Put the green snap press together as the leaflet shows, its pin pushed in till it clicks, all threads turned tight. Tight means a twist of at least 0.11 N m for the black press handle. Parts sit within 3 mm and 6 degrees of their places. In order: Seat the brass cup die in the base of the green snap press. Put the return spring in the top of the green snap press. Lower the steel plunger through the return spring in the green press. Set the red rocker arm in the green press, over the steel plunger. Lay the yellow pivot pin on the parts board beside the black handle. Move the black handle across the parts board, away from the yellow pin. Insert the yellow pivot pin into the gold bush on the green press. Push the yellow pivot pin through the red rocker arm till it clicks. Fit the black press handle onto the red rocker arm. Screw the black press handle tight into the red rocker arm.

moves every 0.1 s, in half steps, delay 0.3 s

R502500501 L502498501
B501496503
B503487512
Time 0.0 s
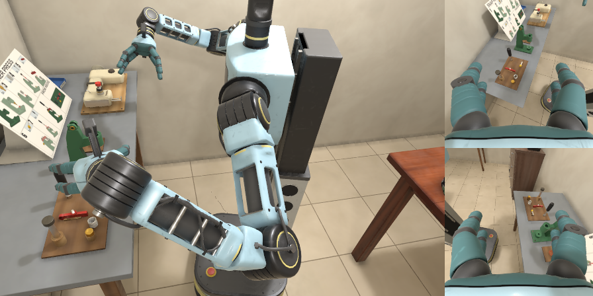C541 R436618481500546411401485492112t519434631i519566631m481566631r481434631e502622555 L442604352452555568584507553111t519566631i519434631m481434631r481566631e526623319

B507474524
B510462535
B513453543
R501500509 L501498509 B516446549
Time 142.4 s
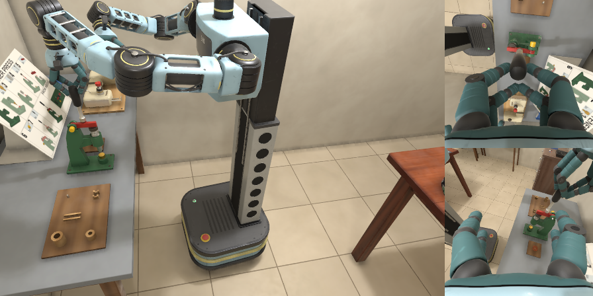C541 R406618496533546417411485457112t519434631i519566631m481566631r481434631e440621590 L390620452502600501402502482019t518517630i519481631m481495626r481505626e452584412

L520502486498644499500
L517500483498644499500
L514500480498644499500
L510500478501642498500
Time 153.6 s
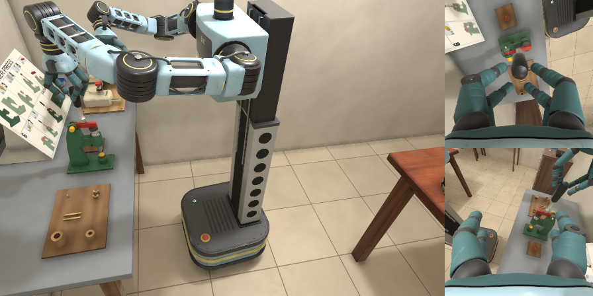C541 R406618496533546417411485457112t519434631i519566631m481566631r481434631e440621590 L391620443500600500600500496035t518526631i519474631m481481629r481519629e455582404

L522500510502370501500t500500501
L518498513500366500500
L515498516500364500500m500499500
L510498519500364500500
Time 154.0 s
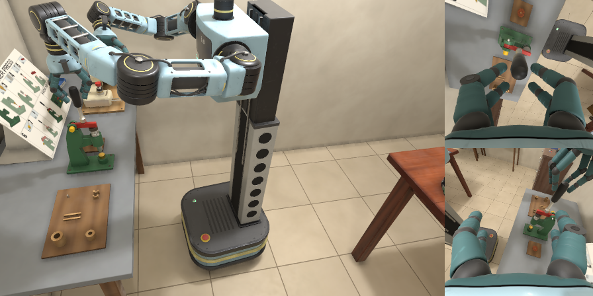C541 R406618496533546417411485457112t519434631i519566631m481566631r481434631e440621590 L394620444500600500583500556035t518526630i519474631m481475631r481525631e456583402

L507500522500364500500
L503500520500364500500
L497498520500364500500
L494498517502364501500
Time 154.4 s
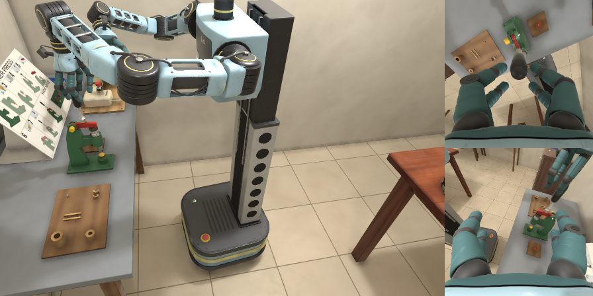C541 R406618496533546417411485457112t519434631i519566631m481566631r481434631e440621590 L396620447500600500515500599035t518526631i519474631m481474631r481525631e456583402

L490498515502364501500
L487500512500364500500
L486500510500366500500
L483498506500366500500
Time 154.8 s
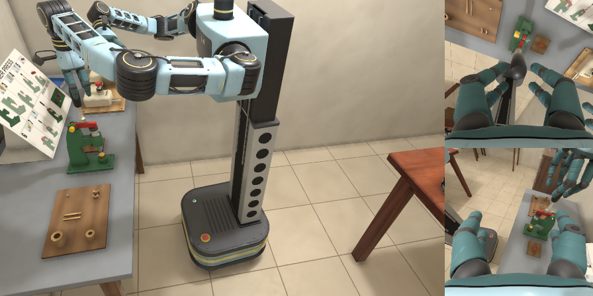C541 R406618496533546417411485457112t519434631i519566631m481566631r481434631e440621590 L395620450500600500438500578035t518526631i519474631m481474631r481525631e455582405

L483498500500364500500
L482498496500364500500
L484498492500364500500
L485498488500366500500
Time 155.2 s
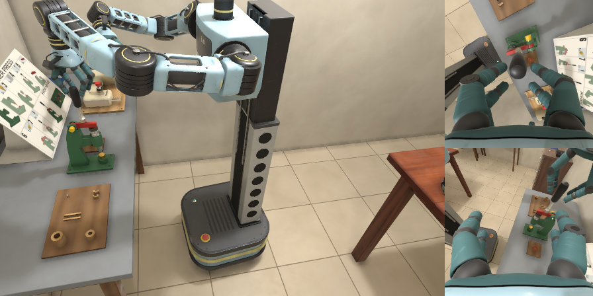C541 R406618496533546417411485457112t519434631i519566631m481566631r481434631e440621590 L391620452500600500400500508035t518526631i519474631m481474631r481525631e453581409

L487500484500364500500
L490500481500364500500
L495500479500364500500
L500500478500368500500
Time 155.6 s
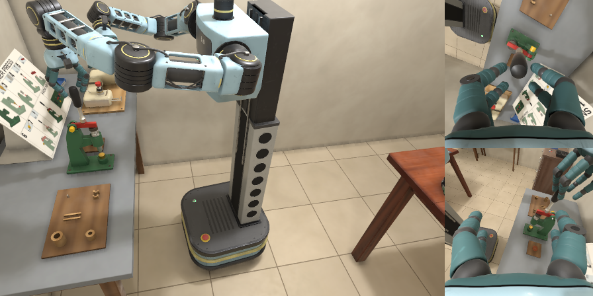C541 R406618496533546417411485457112t519434631i519566631m481566631r481434631e440621590 L388620451500600500426501433035t518526631i519474631m481474631r481525631e452580412

L503498480500378500500
L505498481500392500500
L506498485500416500500
L506500489500440500500t500493500i500506500m500506500r500494500
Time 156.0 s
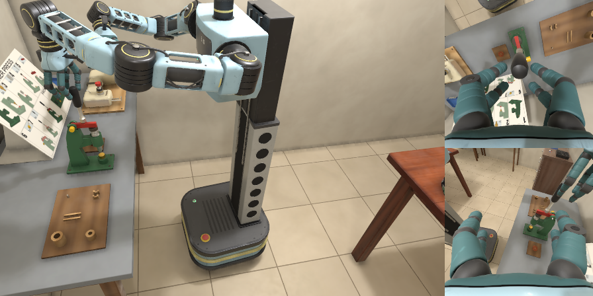C541 R406618496533546417411485457112t519434631i519566631m481566631r481434631e440621590 L387620448500600500498500400035t518526631i519474631m481474631r481525631e453580411

L505500493500462500500t500487500i500512500m500512500r500488500
L506498496500478500500i500512500m500512500r500488500
Lt500496499i500501500m500505500r500495500
L503500497499496502500i500503499m500502500r500498500
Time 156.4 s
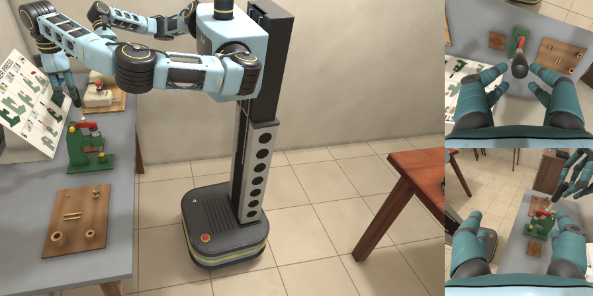C541 R406618496533546417411485457112t519434631i519566631m481566631r481434631e440621590 L387620445500600501545500411029t518522632i519477631m481477631r481523631e453580409

L503500497t500488495i500518493m500513495r500488495
Lt500479491i500532485m500526486r500474486
L505498498500500500500t500473486i500540477m500532479r500468479
L504498500500502500500m500524484r500476484
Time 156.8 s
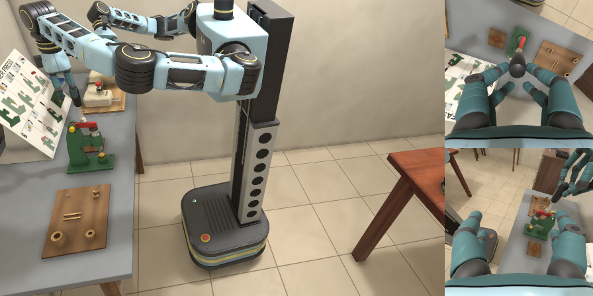C541 R406618496533546417411485457112t519434631i519566631m481566631r481434631e440621590 L387620445500600500552500414022t518518631i519479632m481485631r481514631e453580409

L502498501500516500500
L500498504500536500500t501475487
L501498509500562500500
L500498513500584500500
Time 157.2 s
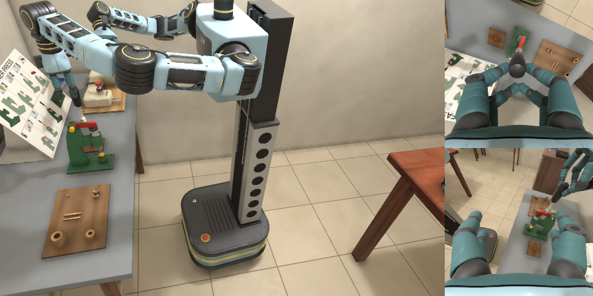C541 R406618496533546417411485457112t519434631i519566631m481566631r481434631e440621590 L387620445500600500551500414019t518515631i519480631m481495627r481505627e454580408

L503498516500606500500
L506498519500624500500
L512498519500634500500
L516498519500638500500
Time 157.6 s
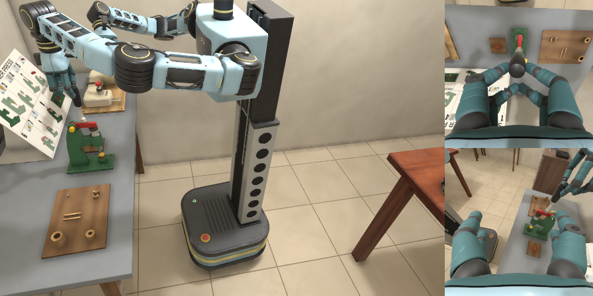C541 R406618496533546417411485457112t519434631i519566631m481566631r481434631e440621590 L386620447500600500514500401019t519515631i519480631m481495627r481505627e453580410

L520498516500638500500
L523498513500638500500
L526498510499638502500
L528498506499640502500
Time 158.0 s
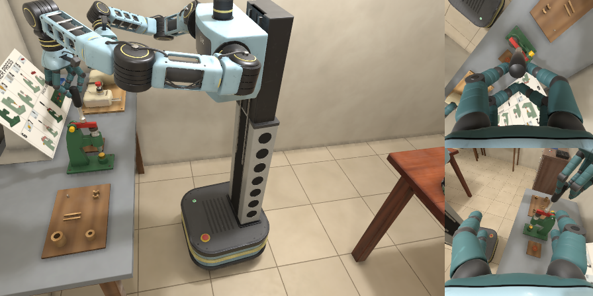C541 R405618496533546417411485457112t519434631i519566631m481566631r481434631e440621590 L387620450500600500439500421019t519516631i519480631m481495627r481505627e452580412

L528498500500640500500
L527498495500638500500
L525498490500638500500
L522498487499638502500
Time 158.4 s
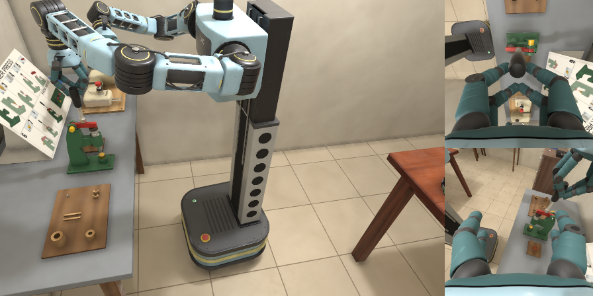C541 R406618496533546417411485457112t519434631i519566631m481566631r481434631e440621590 L391620452500600500400500493019t519516631i519480631m481495627r481505627e453581410

L519498484500638500500
L515498482500638500500
L512498479500640500500
L507498477502640501500
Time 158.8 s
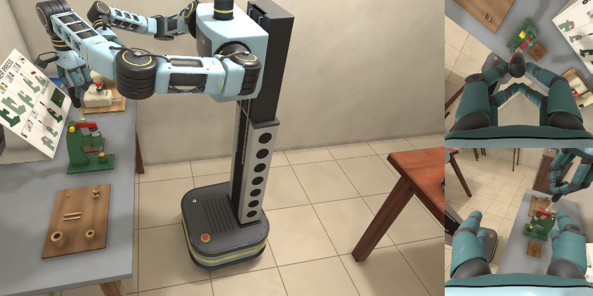C541 R406618496533546417411485457112t519434631i519566631m481566631r481434631e440621590 L394620451500600500428500569019t519515631i519480631m481495627r481505627e454582406

L502500477502640501500
L498500478502638501500
L493500480499638502500
L490500481499638502500t499475488i501539477
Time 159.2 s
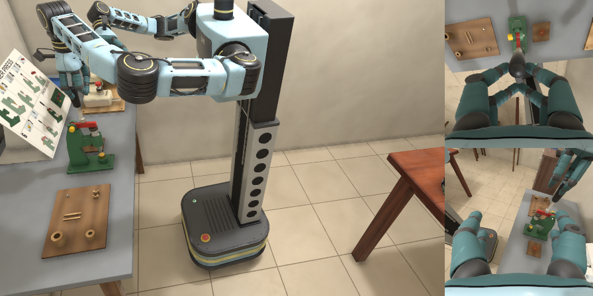C541 R406618496533546417411485457112t519434631i519566631m481566631r481434631e440621590 L396620447500600500504500600019t519515631i519480631m481495627r481505627e456582403

L487500484500640500500i501539477
L485500488500636500500i501539477
L483500494500624500500i501539477
L486500497500608500500i501539477
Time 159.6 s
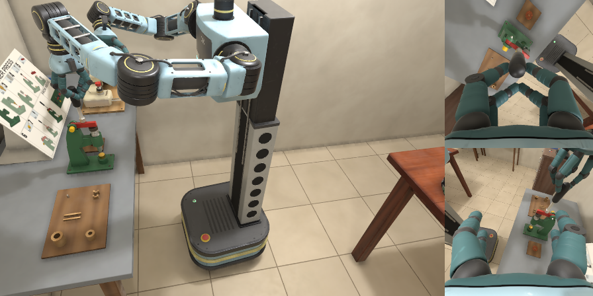C541 R406618496533546417411485457112t519434631i519566631m481566631r481434631e440621590 L394620444500600500577500564019t519516631i519480631m481495627r481505627e456583401

L490498498500584500500i501539477
L494498500500560500500i501539477
L498498499500534500500i501539477
L501498498500516500500i501539477
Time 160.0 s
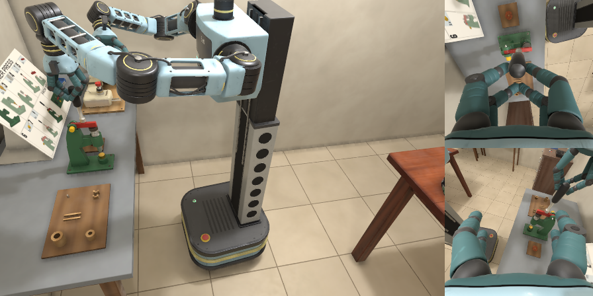C541 R406618496533546417411485457112t519434631i519566631m481566631r481434631e440621590 L391620443500600500600500497019t518516631i519480631m481495627r481505627e455583403

Li501539476
Li501539476
Li501539476
Lt500481492i501531484m500518489r500482489
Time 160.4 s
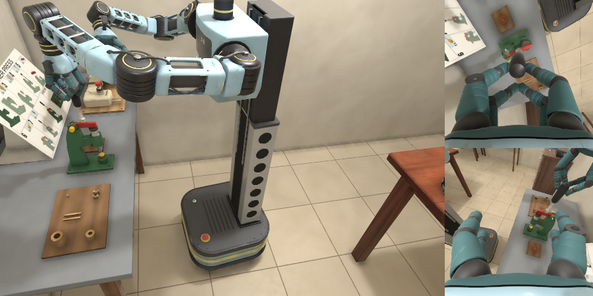C541 R406618496533546417411485457112t519434631i519566631m481566631r481434631e440621590 L390620443500600500597500476019t518516631i519480631m481495627r481505627e455583405

L504498500500498500500t500493498i500511497m500506497r500494497
L504498500500496500500t500501500i500499500m500499500r500501500
L505498498500492500500t500503500i500497500m500497500r500503500
L505498498500484500500t500504499i500495499m500495500r500505500
L508500496500474500500t500509499i500491499m500486502r500514502
L510500497500460500500t500508500i500495500m500485503r500515503
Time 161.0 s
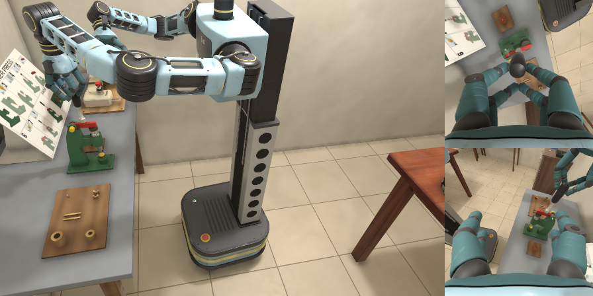C541 R406618496533546417411485457112t519434631i519566631m481566631r481434631e440621590 L390620443500600500597500478023t518518631i519478632m481493627r481507627e455583405

L513500499502440501500t500504500i500499500m500487503r500513503
L516500502502420501500i500502500m500492502r500508502
L520500503500400500500
L521500506500384500500
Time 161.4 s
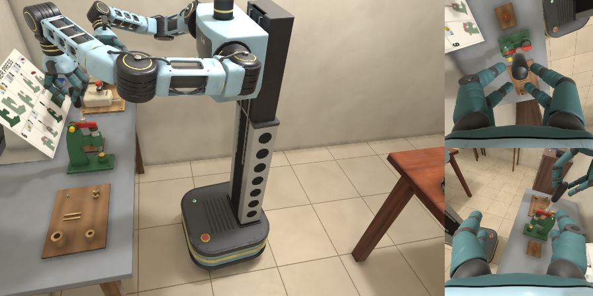C541 R406618496533546417411485457112t519434631i519566631m481566631r481434631e440621590 L391620443500600500600500496038t518526631i519472631m481481630r481519629e455583404

L520498510500374500500r500502500
L518498513500368500500m500499500
L515498516500368500500
L513500518500368500500
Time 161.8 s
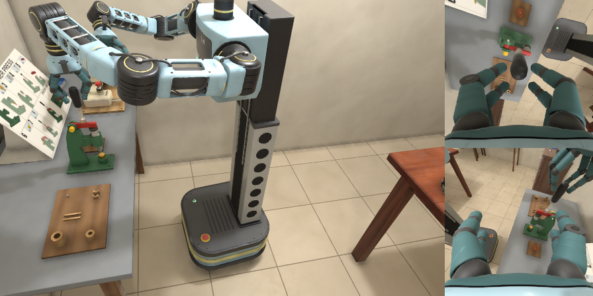C541 R406618496533546417411485457112t519434631i519566631m481566631r481434631e440621590 L394620444500600500584500554036t518526631i519474631m481475631r481525631e456583402

L507500520500368500500
L503500520500368500500
L499498519502368501500
L496498518502368501500
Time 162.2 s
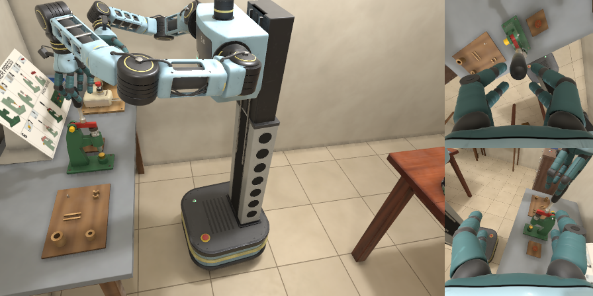C541 R406618496533546417411485457112t519434631i519566631m481566631r481434631e440621590 L396620447500600500520500598036t518526631i519474631m481474631r481526631e456583402

L492498516500368500500
L489500513500368500500
L486500510500368500500
L485500507500370500500
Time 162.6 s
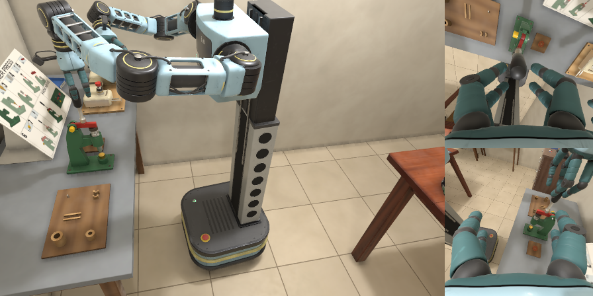C541 R406618496533546417411485457112t519434631i519566631m481566631r481434631e440621590 L395620450500600500444500583036t518526631i519474631m481474631r481526631e455582404

L486498503500380500500
L487498500500396500500
L491498496500420500500
L494498498500440500500t500495500i500506500m500506500r500495500
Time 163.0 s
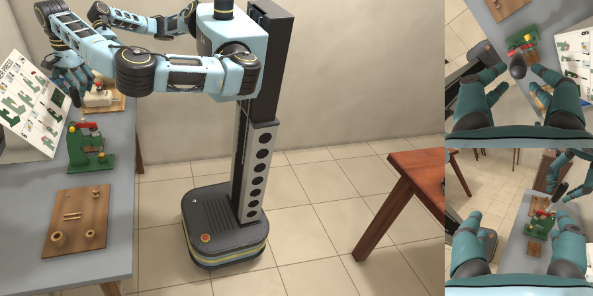C541 R406618496533546417411485457112t519434631i519566631m481566631r481434631e440621590 L392620452500600500402500518036t518526631i519474631m481474631r481526631e453581408

L499498497499462502500t500489500i500512500m500512500r500489500
L501498498499478502500t500489500i500512500m500512500r500489500
Lt500499500i500504499m500503499r500497499
L503500499t500491496i500516493m500513494r500487494
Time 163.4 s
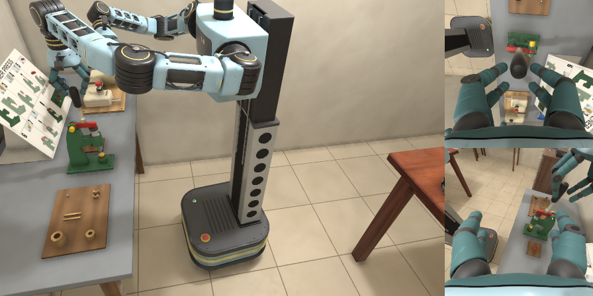C541 R406618496533546417411485457112t519434631i519566631m481566631r481434631e440621590 L390620452501600500404500471030t518523631i519476631m481477631r481524631e453581410

Lt500481491i500529485m500525486r500475487
Lt500476488i500534480m500529482r500470482
Lt500478489m500520487r500480487
L503498497502502501500t500476489i500536479m500521487r500479487
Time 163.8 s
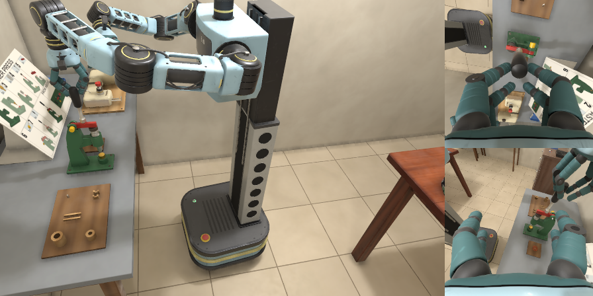C541 R406618496533546417411485457112t519434631i519566631m481566631r481434631e440621590 L390620452500600500407500464021t518519631i519482631m481490628r481512628e453581411

L507498498502516501500
L509498499500534500500
L513498500500560500500
L517498500500582500500
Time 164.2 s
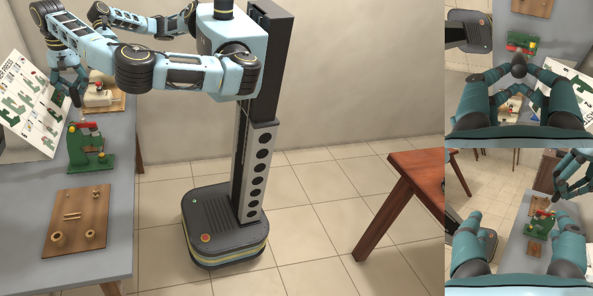C541 R406618496533546417411485457112t519434631i519566631m481566631r481434631e440621590 L389620452500600500406500465019t518518630i519482631m481496626r481506626e453581411

L520498497499606502500
L522498493499622502500
L523498489500630500500
L522498487500634500500
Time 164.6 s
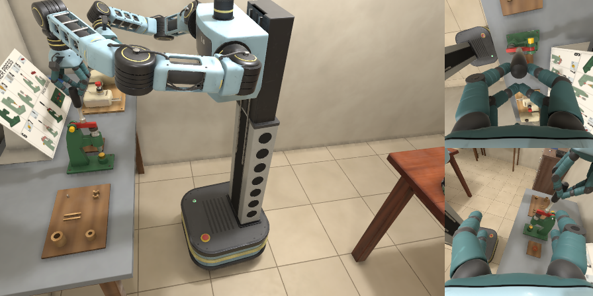C541 R406618496533546417411485457112t519434631i519566631m481566631r481434631e440621590 L391620452500600500400500503019t518518630i519482631m481496626r481506626e453581409

L517498483500636500500
L513498482500634500500
L511500481500620500500
L508500484502602501500
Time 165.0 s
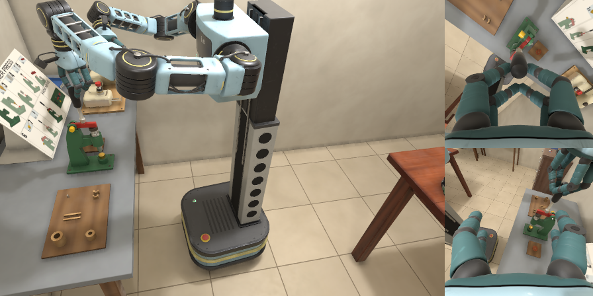C541 R406618496533546417411485457112t519434631i519566631m481566631r481434631e440621590 L395620451500600500431500573019t518518630i519482631m481496626r481506626e454582405

L505500487502580501500
L502498488500562500500
L502498490500550500500
L501498492500546500500
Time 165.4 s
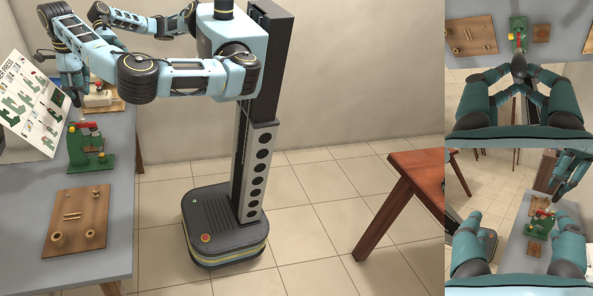C541 R406618496533546417411485457112t519434631i519566631m481566631r481434631e440621590 L396620448500600500494500600019t518518630i519482631m481496626r481506626e456583402

L501498492502546501500
L501498492502546501500
L499498491500546500500
L498498493499546502500
